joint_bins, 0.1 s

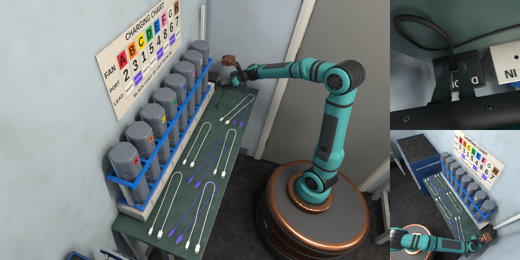R joints 28 10 114 77 30 -98, 799 -271 819, 81 12 -58, -14 99 0, 11. Camera 308 947 1833, 33 -57 -75, -87 -50 0

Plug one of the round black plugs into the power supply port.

127 129 127 128 128 128 0
